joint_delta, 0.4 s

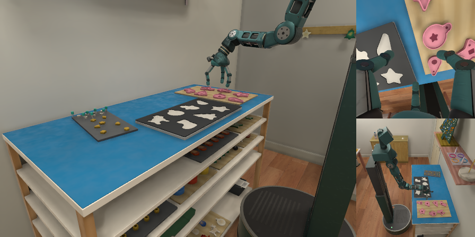R joints 13 9 85 33 -71 122, 480 -30 892, 0 0 -100, -76 -65 0, 104, tips 0 -60 153, 52 30 153, -52 30 153. Torso joints 835. Base. Camera -41 1049 1115, 56 -75 -34, -80 -59 -1

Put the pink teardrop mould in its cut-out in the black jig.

R498498502499501501501t500499501i501500500m499500500 B507500459
